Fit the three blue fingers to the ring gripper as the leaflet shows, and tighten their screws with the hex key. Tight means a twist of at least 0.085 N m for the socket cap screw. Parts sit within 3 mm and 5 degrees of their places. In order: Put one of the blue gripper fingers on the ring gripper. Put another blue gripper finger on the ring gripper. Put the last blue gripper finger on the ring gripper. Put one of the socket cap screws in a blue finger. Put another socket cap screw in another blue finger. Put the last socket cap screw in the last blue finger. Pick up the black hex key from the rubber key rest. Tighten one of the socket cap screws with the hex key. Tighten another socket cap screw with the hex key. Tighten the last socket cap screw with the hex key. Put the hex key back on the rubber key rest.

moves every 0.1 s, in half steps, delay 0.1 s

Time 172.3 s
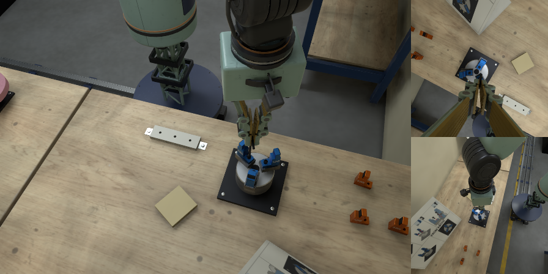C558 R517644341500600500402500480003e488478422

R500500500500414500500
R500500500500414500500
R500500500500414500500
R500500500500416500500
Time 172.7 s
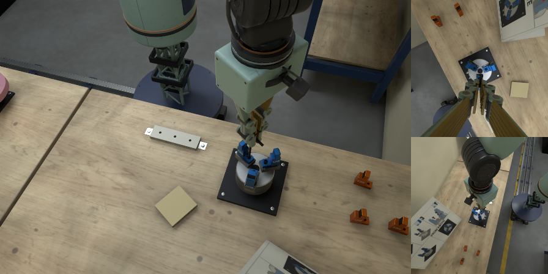C558 R517644341500600500432500427003e488478422

R500500500500416500500
R500500500500414500500
R500500500500414500500
R500500500500416500500
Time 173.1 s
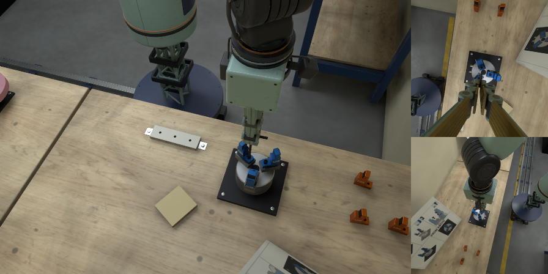C558 R517644341500600500488500401003e489478422

R500500500500416500500
R500500500500414500500
R500500500500416500500
R500500500500416500500
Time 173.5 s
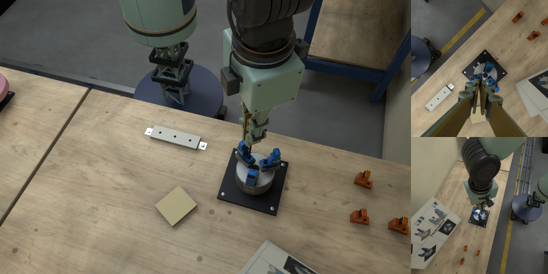C558 R517644341500600500548500412003e489478422

R500500500500416500500
R500500500500420500500
R500500500500448500500
hold
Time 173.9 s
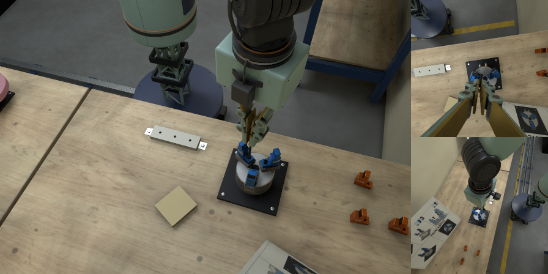C558 R517644341500600500588501453003e489478422

hold
R500500500500500500500
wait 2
R500504500
R500508500
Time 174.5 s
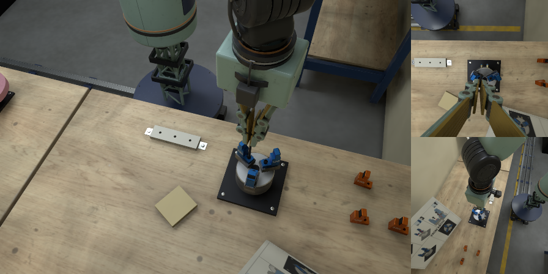C558 R517644341500600500590500456003e489478422

R500510500
R500508500
R500504500498506500500
R500502500498518500500
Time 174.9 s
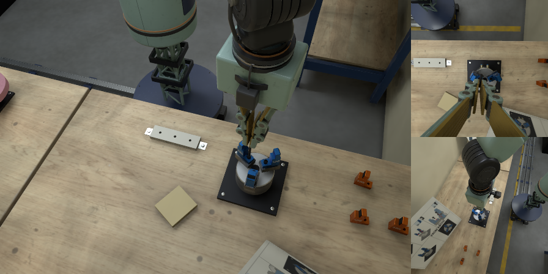C558 R517646341499600500590501456003e489479421

R500502500500544500500
R500502498500570498500
R500502498500582498500
R500502500500584500500
